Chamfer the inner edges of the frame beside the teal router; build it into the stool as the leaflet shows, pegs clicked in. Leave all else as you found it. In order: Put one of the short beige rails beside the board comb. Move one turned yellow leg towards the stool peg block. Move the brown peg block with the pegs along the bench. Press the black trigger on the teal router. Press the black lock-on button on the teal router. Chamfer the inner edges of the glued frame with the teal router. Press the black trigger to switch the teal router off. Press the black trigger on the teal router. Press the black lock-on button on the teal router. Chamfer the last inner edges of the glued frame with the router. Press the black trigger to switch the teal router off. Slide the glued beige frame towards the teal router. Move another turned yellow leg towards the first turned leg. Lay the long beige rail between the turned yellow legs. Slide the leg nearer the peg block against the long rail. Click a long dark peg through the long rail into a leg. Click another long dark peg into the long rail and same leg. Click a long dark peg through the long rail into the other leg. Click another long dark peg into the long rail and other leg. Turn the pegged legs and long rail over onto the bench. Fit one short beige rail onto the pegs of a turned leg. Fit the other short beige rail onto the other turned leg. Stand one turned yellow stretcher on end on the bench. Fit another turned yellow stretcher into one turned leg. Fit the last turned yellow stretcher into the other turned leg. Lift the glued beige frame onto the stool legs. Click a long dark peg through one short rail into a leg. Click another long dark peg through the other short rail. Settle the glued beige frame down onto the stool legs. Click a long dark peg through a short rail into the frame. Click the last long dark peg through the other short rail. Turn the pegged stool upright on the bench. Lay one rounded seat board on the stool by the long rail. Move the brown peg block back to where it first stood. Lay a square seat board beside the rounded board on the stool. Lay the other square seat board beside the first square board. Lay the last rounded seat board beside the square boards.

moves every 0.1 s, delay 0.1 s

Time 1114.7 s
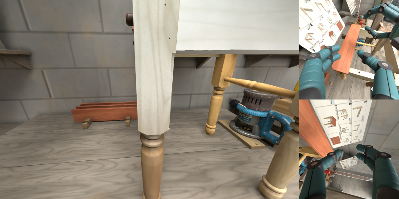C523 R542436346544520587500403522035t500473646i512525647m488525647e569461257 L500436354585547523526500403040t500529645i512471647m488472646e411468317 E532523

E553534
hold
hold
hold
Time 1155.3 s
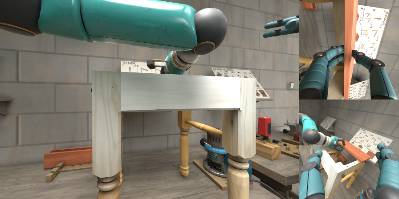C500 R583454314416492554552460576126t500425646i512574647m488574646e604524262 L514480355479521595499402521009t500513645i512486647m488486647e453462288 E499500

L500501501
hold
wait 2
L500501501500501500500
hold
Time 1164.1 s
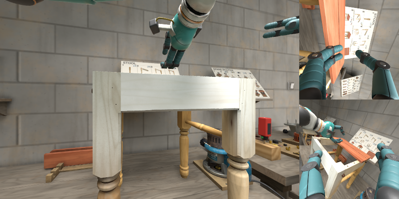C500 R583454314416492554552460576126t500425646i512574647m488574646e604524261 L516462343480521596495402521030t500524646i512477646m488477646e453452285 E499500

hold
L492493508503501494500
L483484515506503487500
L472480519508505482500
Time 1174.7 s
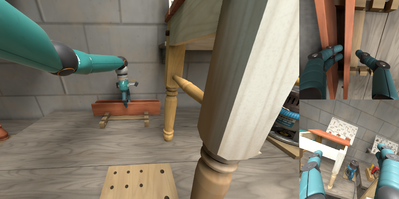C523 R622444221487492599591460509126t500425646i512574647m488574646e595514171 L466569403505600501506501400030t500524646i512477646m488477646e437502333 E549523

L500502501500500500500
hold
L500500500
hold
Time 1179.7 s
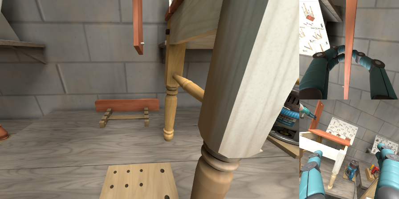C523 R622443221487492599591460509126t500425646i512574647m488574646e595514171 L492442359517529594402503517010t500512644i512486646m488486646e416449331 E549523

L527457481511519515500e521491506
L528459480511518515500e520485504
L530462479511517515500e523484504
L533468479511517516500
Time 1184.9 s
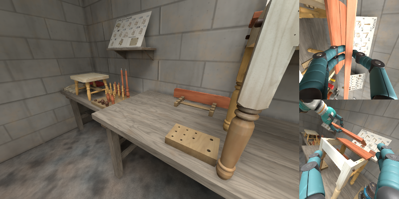C523 R622444221487492599591461509126t500425646i512574647m488574646e594514171 L593439298556536575524407527010t500512645i512486646m488486646e507429307 E549523

B495488517
B496491511
B498495506
hold
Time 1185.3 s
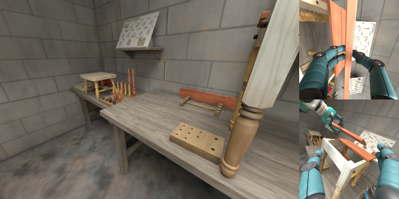C523 R622444221487492599591460509126t500425646i512574647m488574646e594514171 L593439298556536575524407527010t500512645i512486646m488486646e507429306 E549523

hold
hold
hold
hold
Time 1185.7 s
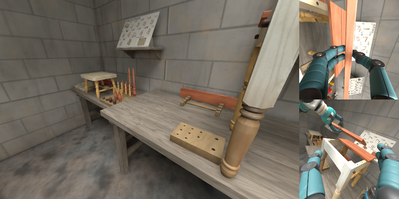C523 R622444221487492599591460509126t500425646i512574647m488574646e595514171 L593439298556536575524407527010t500512645i512486646m488486646e507429305 E549523

hold
Lt500475486i500523489m500524488
hold
hold
E498499
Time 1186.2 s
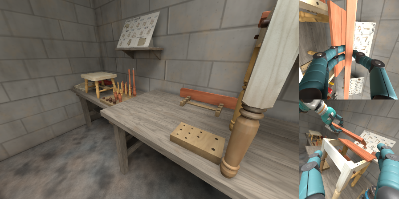C523 R622444221487492599591460509126t500425646i512574647m488574646e595514171 L593439298556536575524407527010t500513645i512486646m488486646e507429306 E549523

E482492
E454480
E420464
E391451
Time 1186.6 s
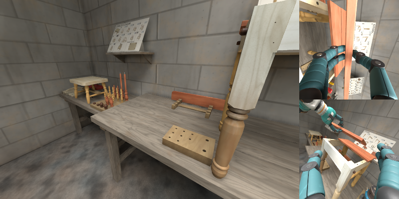C520 R621445234476492597590460519126t500425646i512574647m488574646e600516181 L584440308547536580521407529010t500513645i512486646m488486646e498431305 E543520

E374443
E372442
E386448
E413461
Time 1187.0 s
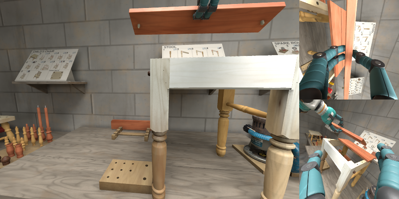C506 R600451294430492571568460562126t500425646i512574647m488574646e609522238 L531446338500536593503407536010t500513645i512486646m488486646e458437292 E512506

E449477
hold
hold
hold
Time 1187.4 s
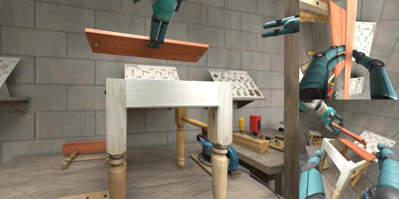C500 R582454315416492553551460576126t500425646i512574647m488574646e603524263 L504449343478536591495407536010t500513645i512486646m488486646e443439281 E499500

hold
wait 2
L507507504
L516516509501500499500
L523523513
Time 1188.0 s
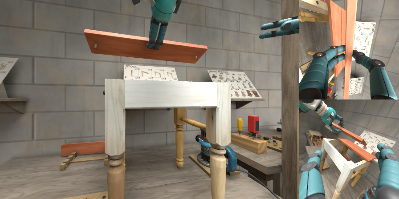C500 R582454315415492553551460576126t500425646i512574647m488574646e603524263 L504450343478536591495407535010t500513645i512486646m488486646e444440281 E498500

L525526515502500499500
L521528513
L514528511
L507527509
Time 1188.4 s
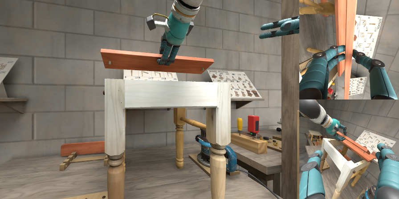C500 R582454316415492553551461576126t500425646i512574647m488574646e603524263 L514462349478535591493406534010t500513645i512486646m488486646e454447283 E498500

L501525507
L499518505
L499512503
L500508501
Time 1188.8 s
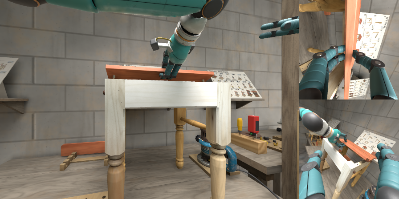C500 R582454315415492553551460576126t500425646i512574647m488574646e603524263 L516472353478535591493406534010t500513645i512486646m488486646e456453285 E498500

L500506500
L500503500
hold
hold
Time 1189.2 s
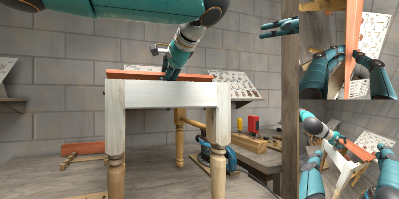C500 R582454315415492553551460576126t500425646i512574647m488574646e603524263 L516475353478535591493406534010t500513645i512486646m488486646e455455285 E498500

hold
L500500500
L501502501
L502504501
L502504501
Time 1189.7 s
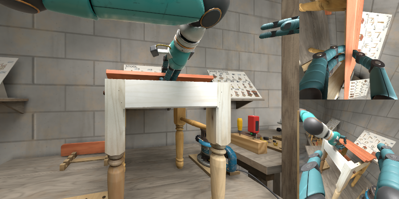C500 R582454315415492553551460576126t500425646i512574647m488574646e603524263 L516476354478535591493406534010t500513645i512486646m488486646e456455285 E498500

L502504502
L502505502
L502505502500500499500
L502506503t500476487i500523488
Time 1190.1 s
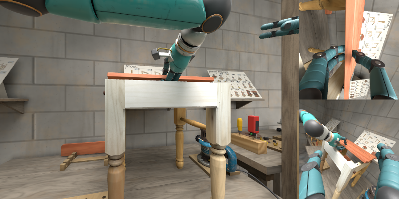C500 R582454315415492553551460576126t500425646i512574647m488574646e603524263 L517478354478534591493406534009t500512644i512486646m488486646e457456285 E498500

L503508503
L503509503499500500500
L504511503
L504512503
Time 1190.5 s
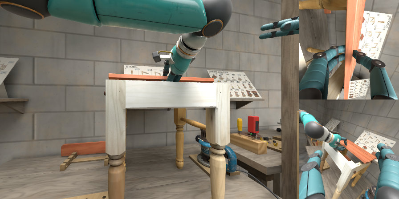C500 R582454315415492553551460576126t500425646i512574647m488574646e603524263 L517478355478533592492406532009t500514645i512487645m488487646e458457286 E498500

L504513504
L505515504t500471484i500519491m500520490
L506517504
L506519504
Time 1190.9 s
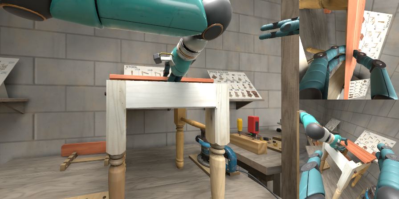C500 R581454316415492553551460576126t500425646i512574647m488574646e603525263 L518479356478532592492405531009t500515645i512488645m488488645e459458286 E498500

L507521505
L507522505
R502502504 L502502503500500500500
hold
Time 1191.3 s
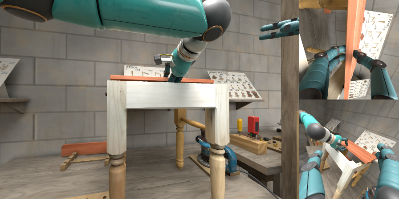C500 R581454316415493553551460576126t500425646i512574647m488574646e603525264 L518479357478533592492406532009t500515644i512489646m488488645e459458286 E498500

hold
hold
hold
L501503501t500472485i500521489m500522489
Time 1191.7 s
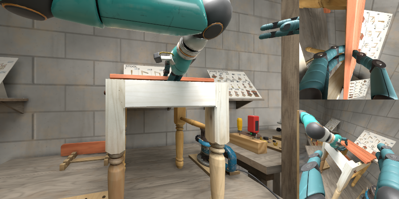C500 R581454316415492553551460576126t500425646i512574647m488574646e603524263 L518478357478532592492405531009t500514644i512487646m488487646e459457286 E498500

hold
L500501501
L500500500498501500500
L500497500
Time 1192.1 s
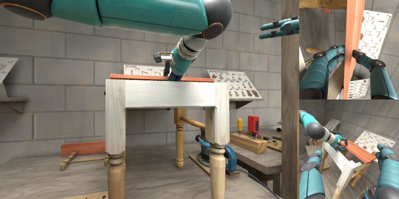C500 R581454316415492553551460576126t500425646i512574647m488574646e603524263 L518478356478532592492405531009t500513644i512487646m488487646e459457285 E498500

L500495500498502501500
L498494499
L496494498499500500500
L495495498
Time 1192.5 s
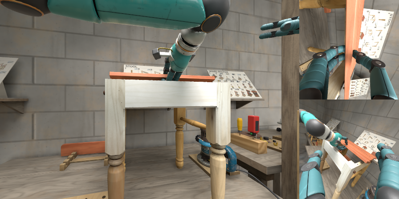C500 R581454316415492553551460576126t500425646i512574647m488574646e603524263 L518476356480535592494406534009t500513644i512486646m488486646e457456285 E498500

L496497498
L498499499
hold
hold
hold
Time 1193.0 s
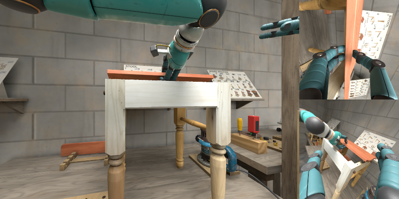C500 R581454316415492553551460576126t500425646i512574647m488574646e603524263 L516475355479535591493406535009t500513644i512486646m488486646e456455285 E498500

hold
hold
L500501499
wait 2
L499500500
L498501499
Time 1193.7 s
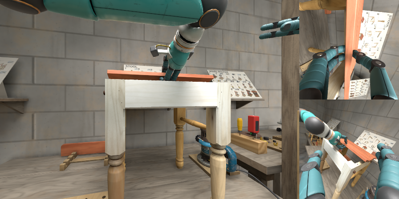C500 R581454316415492553551460576126t500425646i512574647m488574646e603524263 L516475355479535591494406535009t500513644i512486646m488486646e456455285 E498500

L498502498501500500500
L498502497
L499502498
L499503500
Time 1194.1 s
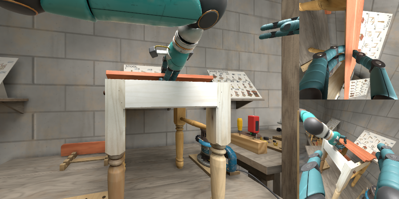C500 R581454316415492553551460576126t500425646i512574647m488574646e603524263 L515476354479535592494406534009t500513644i512486646m488486646e455455285 E498500

L499503502
L499501503
hold
L500500501
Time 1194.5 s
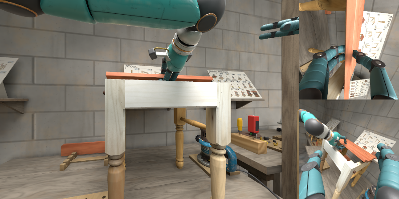C500 R581454316415492553551460576126t500425646i512574647m488574646e603524263 L515477355479535592493406534009t500513644i512486646m488486646e454456286 E498500

hold
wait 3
L500501499
L501502499
L501503499
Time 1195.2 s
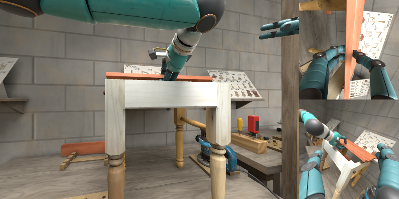C500 R581454316415492553551460576126t500425646i512574647m488574646e603525263 L515477355479535592493406534009t500513644i512486646m488486646e454456286 E498500

L501503498
L500503498
L500503498
L500503498
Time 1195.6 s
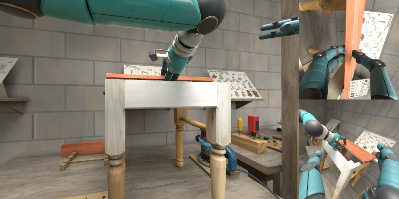C500 R581454316415492553551460576126t500425646i512574647m488574646e603525263 L515478354479534592494406534009t500513644i512486646m488486646e454457286 E498500

L500503499
L500503499
hold
hold
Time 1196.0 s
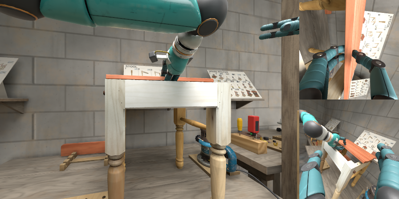C500 R581455316415492553551460576126t500425646i512574647m488574646e603525263 L515479354479534592494406533009t500513644i512486646m488486646e454457286 E498500

hold
Lt500486494i500511496m500512495
L500501500t500501500i500501500m500501500
L500500500t500502500i500499500m500499500
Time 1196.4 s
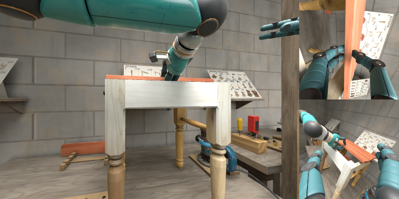C500 R581455316415492553551461576126t500425646i512574647m488574646e603525263 L515479354479534592494406533010t500513644i512486646m488486646e454457286 E498500

L500499499t500503500i500498499m500498499
L500498498t500503500i500497499m500497499
L500497497t500507500i500494499m500494499
L501497496t500507501i500493500m500493500
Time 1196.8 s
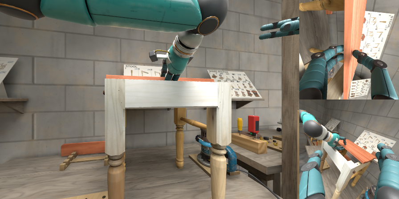C500 R581454316415492553551460576126t500425646i512574647m488574646e603525263 L515479354479535591494406534018t500517644i512482646m488482646e454457286 E498500

L501497496i500494500m500494500
L501498496t500503501i500496500m500496501
L501497495
L502495492
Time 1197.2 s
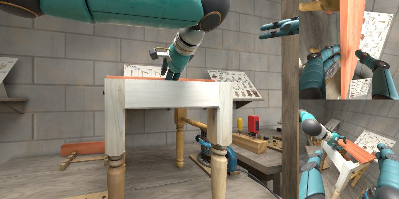C500 R581454316415492553551460576126t500425646i512574647m488574646e603524263 L516478352479534592493406534032t500523645i512475647m488474647e454456286 E498500

L503493488m500501500
L504492486i500501500m500503500
L504490486
L504482488
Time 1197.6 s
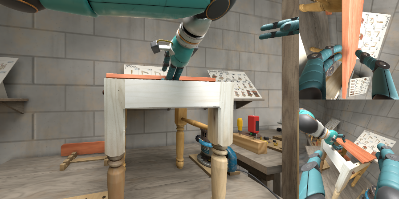C500 R581454316415492553551460576126t500425646i512574647m488574646e603525263 L517475348479534592494406534031t500524646i512476647m488475647e455455285 E498500

L502474491i500501500m500502499
L501470493
L501470494
L501475495i500501500
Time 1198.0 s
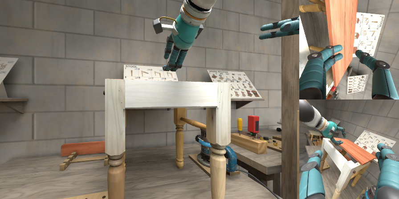C500 R581454316415492553551460576126t500425646i512574647m488574646e603525263 L518463344479534592493406534030t500524646i512476647m488477646e456449283 E498500

L501482496
L501490498
hold
L500500500
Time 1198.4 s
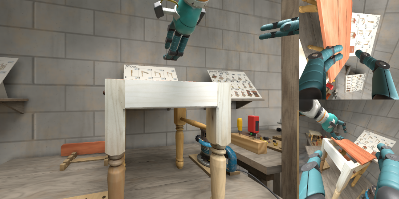C500 R581455316415492553551460576126t500425646i512574647m488574646e603525263 L518456343479534592493406534029t500524646i512477647m488477646e456445282 E498500

hold
hold
hold
hold
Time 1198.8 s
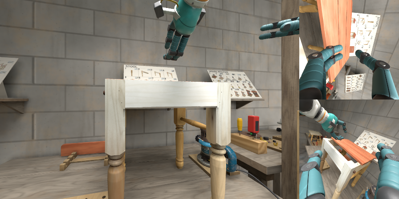C500 R581454316415492553551460576126t500425646i512574647m488574646e603525263 L518456343479534592493406534029t500524646i512477647m488477646e457444282 E498500

L500499500
hold
hold
hold
hold
